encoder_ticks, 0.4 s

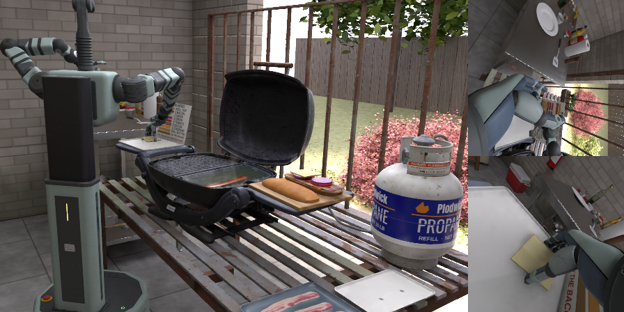R joints 104 23 35 78 1 -19 -70, 578 -96 275, -6 8 -99, 57 82 3, 71, tips 13 -1 106, 18 80 106, 4 85 106, -10 81 102. L joints 148 55 75 140 60 12 113, 466 117 659, 68 -73 1, -48 -43 77, 39, tips 12 -4 104, 13 -74 105, 6 -37 62, -8 -34 55. Torso joints 782. Base. Camera -1741 -946 772, 96 16 -24, 17 -99 2
3231,2306,2447,2939,2063,1836,1253,71,13,-1,106,18,80,106,4,85,106,-10,81,102,3732,2669,2902,3637,2735,2187,3338,39,12,-4,104,13,-74,105,6,-37,62,-8,-34,55,782,0,0,2048

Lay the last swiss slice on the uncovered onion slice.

3228,2299,2449,2930,2066,1832,1256,67,13,0,106,18,77,106,4,85,106,-10,79,102,3732,2668,2902,3636,2735,2187,3338,39,12,-3,105,13,-75,105,6,-37,62,-8,-34,55,782,0,0,2048
